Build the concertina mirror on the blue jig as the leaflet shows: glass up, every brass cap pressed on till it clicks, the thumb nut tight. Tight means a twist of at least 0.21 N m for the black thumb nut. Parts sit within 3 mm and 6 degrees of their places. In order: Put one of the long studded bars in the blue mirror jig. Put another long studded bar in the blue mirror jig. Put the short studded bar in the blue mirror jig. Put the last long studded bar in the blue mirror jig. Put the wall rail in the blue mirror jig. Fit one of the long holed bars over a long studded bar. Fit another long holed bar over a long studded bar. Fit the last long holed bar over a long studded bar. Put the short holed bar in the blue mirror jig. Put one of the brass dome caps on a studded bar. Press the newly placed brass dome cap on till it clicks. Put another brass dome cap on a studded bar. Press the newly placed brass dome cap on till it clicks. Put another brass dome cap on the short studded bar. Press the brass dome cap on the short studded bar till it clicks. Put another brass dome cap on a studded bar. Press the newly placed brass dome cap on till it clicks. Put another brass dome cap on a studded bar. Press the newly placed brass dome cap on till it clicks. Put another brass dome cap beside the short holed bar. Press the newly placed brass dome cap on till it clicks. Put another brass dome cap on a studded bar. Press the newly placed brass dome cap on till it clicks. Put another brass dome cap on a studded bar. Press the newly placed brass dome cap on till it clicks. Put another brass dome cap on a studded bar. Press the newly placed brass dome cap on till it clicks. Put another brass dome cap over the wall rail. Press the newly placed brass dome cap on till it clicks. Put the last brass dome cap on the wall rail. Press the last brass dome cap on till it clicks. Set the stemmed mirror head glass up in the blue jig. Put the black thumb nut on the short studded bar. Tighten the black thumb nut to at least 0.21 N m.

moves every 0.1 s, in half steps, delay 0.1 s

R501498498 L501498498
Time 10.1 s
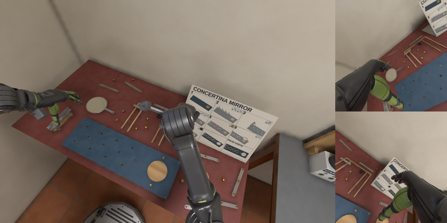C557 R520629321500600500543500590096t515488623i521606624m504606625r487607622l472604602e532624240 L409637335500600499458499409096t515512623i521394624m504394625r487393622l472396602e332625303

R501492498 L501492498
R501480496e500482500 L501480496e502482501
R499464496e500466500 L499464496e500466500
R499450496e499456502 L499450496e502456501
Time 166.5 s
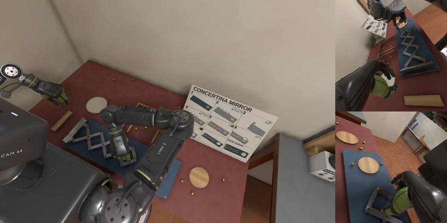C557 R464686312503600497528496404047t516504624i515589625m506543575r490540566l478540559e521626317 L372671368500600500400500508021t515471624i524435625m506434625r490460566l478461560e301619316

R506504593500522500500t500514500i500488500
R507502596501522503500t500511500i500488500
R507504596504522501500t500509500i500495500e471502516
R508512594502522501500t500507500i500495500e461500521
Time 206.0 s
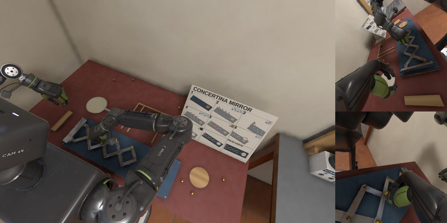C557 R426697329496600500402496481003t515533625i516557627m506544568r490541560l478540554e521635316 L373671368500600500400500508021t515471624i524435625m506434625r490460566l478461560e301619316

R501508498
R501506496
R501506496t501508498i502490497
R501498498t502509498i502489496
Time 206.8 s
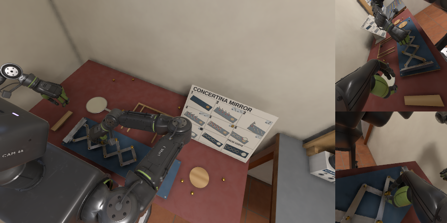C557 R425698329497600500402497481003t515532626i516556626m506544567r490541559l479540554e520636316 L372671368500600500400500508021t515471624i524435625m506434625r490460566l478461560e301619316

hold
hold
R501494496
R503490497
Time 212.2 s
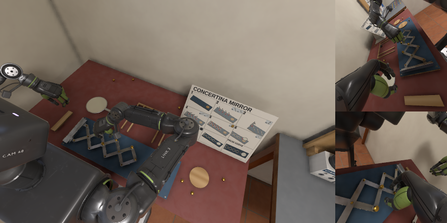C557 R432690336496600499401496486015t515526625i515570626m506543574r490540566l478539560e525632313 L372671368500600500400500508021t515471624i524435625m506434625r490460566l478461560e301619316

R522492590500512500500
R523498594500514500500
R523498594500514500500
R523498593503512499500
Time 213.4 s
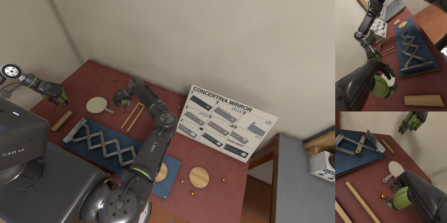C557 R443698385497600500401497511015t515526625i515568626m506543574r490540566l478539560e507638322 L372671368500600500400500508021t515471624i524435625m506434625r490460566l478461560e301619316

R501506498500502500500
hold
hold
R501500496
R501510496502498501500
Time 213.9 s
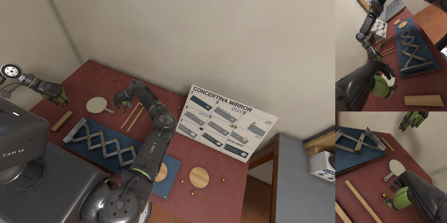C557 R443700385497600500401497512015t515526625i515568626m506543574r490540566l478539560e506640322 L372671368500600500400500508021t515471624i524435625m506434625r490460566l478461560e301619316

R501522496
R501524498503500499500
R501522498
R501518498
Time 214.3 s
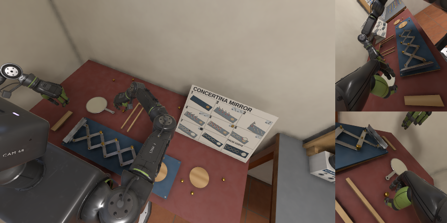C557 R444704385497600501401497512015t515526625i515568626m506543574r490540566l478539560e505642322 L373671368500600500400500508021t515471624i524435625m506434625r490460566l478461560e301619316

R501514498
R501510496t499500500
R501506496
R501504496
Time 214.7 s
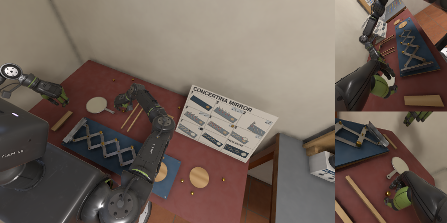C557 R444707385497600501401497512015t516526625i515568626m506543574r490540566l478539560e504643322 L373671368500600500400500508021t515471624i524435625m506434625r490460566l478461560e301619316

R501502498t499505500i500494500
hold
R501500498t499506500i500493500
Rt499507499i501493499
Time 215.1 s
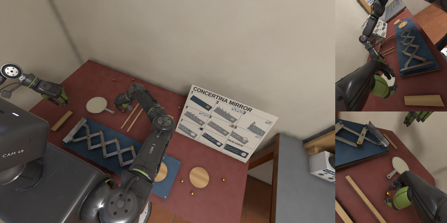C557 R444707385498600501401498512012t516527625i515565626m506543574r490540566l478539560e504643322 L373671368500600500400500508021t515471624i524435625m506434625r490460566l478461560e301619316

R499498497t500507500i501493500
Rt500506500i501494500
Rt500502499i500499499
R501500496t501506498i501495498m500500499r500500499l501500499
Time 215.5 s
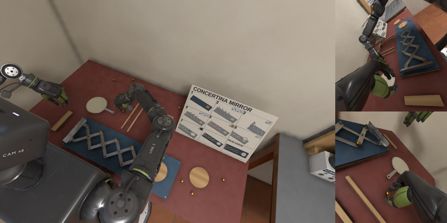C557 R443706386498600501401498512004t515532625i516558626m506543574r490540566l478539560e504643322 L372671368500600500400500508021t515471624i524435625m506434625r490460566l478461560e301619316

Rt501509496i501492496m500500497r500500497l501500497
hold
Rt501509497i501491497m500500497r500500497
Rt501509498i501492498m500500497r500500497l500500498
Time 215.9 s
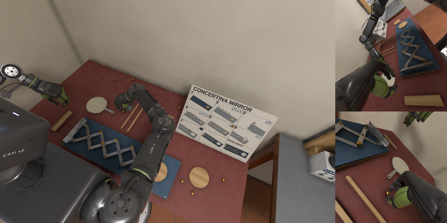C557 R444707385498600501401497512003t515533624i516557625m506543572r490540563l479539557e505644322 L373671368500600500400500508021t515471624i524435625m506434625r490460566l478461560e301619316

Rm500500497l501500498
R501496498t501508498i501494498m500500497r500500497l501501498
R501490498m500500497r500500497l500501498
R501480496t501506498i501495498m500500497r500501498l500500498
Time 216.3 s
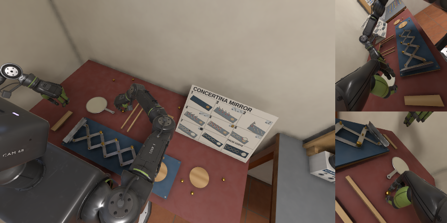C557 R444707385497600501401497512003t515533624i516557625m507544569r491540561l479540555e505643322 L372671368500600500400500508021t515471624i524435625m506434625r490460566l478461560e301619316

R501462496t500504499i500496499m500501498l499501499
R498448493500498500500r499502500
R488434481500490500500m500500501r499501501l500500501
R474428464500482500500i501495499
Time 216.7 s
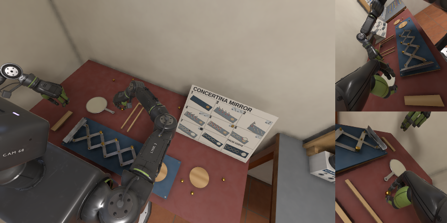C557 R443700385497600501401497511004t515533624i516558625m507544566r490541559l478541553e507640322 L373671368500600500400500508021t515471624i524435625m506434625r490460566l478461560e301619316

R454444442499476502500e504470506
R439466426499472502500
R432484415500470500500
R430494413500470500500
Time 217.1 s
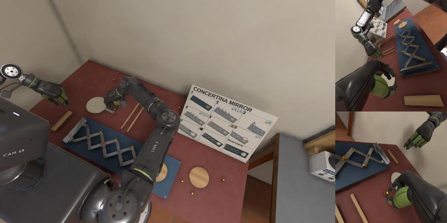C557 R434688374497600501400497495004t515532624i516558626m507544567r490541560l478540554e508634322 L372671368500600500400500508021t515471624i524435625m506434625r490460566l478461560e301619316

R430498413500472500500e475500511
R430498415500472500500e468500512
R430498415500472500500e461500514
R430502415499472502500
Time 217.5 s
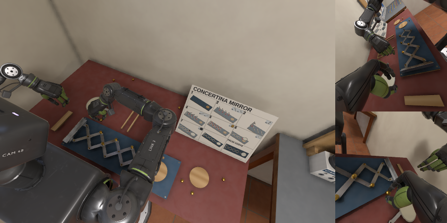C557 R419688356497600500404497473004t515532624i516558626m507544567r490541560l478540554e504634324 L372671368500600500400500508021t515471624i524435625m506434625r490460566l478461560e301619316

R439508426499474502500e458528507
R452516441500478500500e459536503
R471524462500484500500
R486530478500490500500
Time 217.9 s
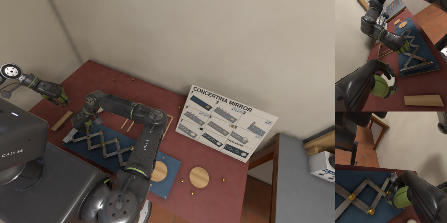C557 R406690341497600500411497455004t515532624i516558626m507544567r490541560l478540554e496639326 L372671368500600500400500508021t515471624i524435625m506434625r490460566l478461560e301619316

R495522490499494502500
hold
R501498498500500500500
hold
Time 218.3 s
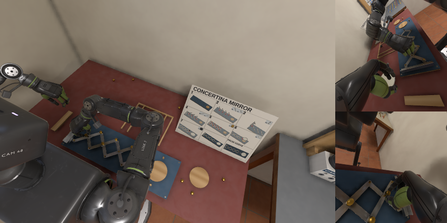C557 R404695338497600499413497451004t515532624i516558626m507544567r490541560l478540554e493642325 L373671368500600500400500508021t515471624i524435625m506434625r490460566l478461560e301619316

hold
R500502500
R499506502e492514497
R499508502e491522495
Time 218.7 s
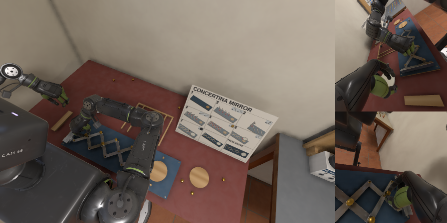C557 R403695338497600499413497451004t515532624i516558626m507544567r490541560l478540554e493642325 L372671368500600500400500508021t515471624i524435625m506434625r490460566l478461560e301619316

R499508502t501505499m500500501r500500501e491520495
R500508500e492512497
R501510498e494510498
R501510498
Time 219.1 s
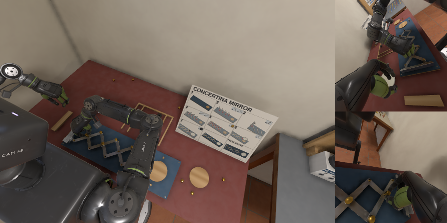C557 R403697339497600499413497451003t515532624i516558626m507544568r490541560l478540554e492646324 L372671368500600500400500508021t515471624i524435625m506434625r490460566l478461560e301619316

R501506498
R501504496
R501504496
R501504498
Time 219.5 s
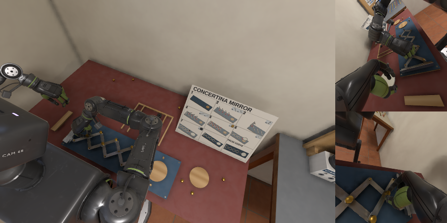C557 R403699339497600499413497451003t515533624i516558626m507544568r490541560l478540554e492648324 L373671368500600500400500508021t515471624i524435625m506434625r490460566l478461560e301620316

hold
hold
Rt500504499
Rt500502500i500498500
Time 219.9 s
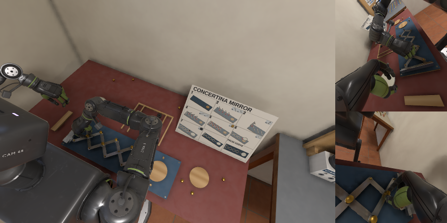C557 R403700339497600499413497451003t516532624i516558626m507544568r490541560l478540554e492648324 L373671368500600500400500508021t515471624i524435625m506434625r490460566l478461560e301620316

Rt500499500i500501500
Rt500497500i500503500
Rt500496500i500505500
Rt500496500
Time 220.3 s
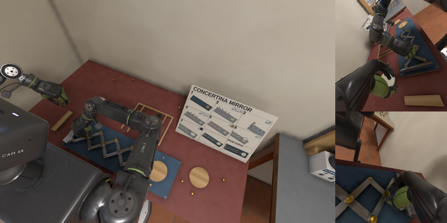C557 R403700339497600499413497451006t516530625i516559626m507544568r490541560l478540554e492648324 L372671368500600500400500508021t515471624i524435625m506434625r490460566l478461560e301620316

Rt500499500i499505500m500500502r500500502l500500502
Rt500501500l501499503
Ri499501500m500500502r500500503l501498503
Rm500500502l501499503
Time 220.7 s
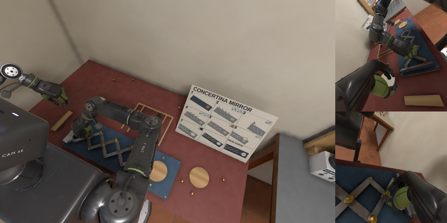C557 R403700339497600499413497451011t516529625i515565626m507544570r490541563l479539557e492648324 L372671368500600500400500508021t515471624i524435625m506434625r490460566l478461560e301620316

Rm500500502r500500502l500500502
R503492497r500500502
R505482498m499500502l500500501
R512480502m499500502r500499501
R519482506r500499501
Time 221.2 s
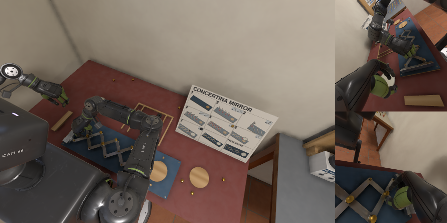C557 R404698339497600499413497451010t516529625i515564626m506544572r490541565l479539559e492647324 L372671368500600500400500508021t515471624i524435625m506434625r490460566l478461560e301620316

R520490509m500500502
R518496508t499500500
R511502504
hold
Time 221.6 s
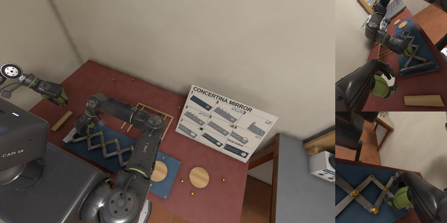C557 R408696342497600499413497451010t515529625i515564626m506544574r490540566l479539559e495646324 L373671368500600500400500508021t515471624i524435625m506434625r490460566l478461560e301620316

R501504496
R501508496i500500499
R503512497
R504516499
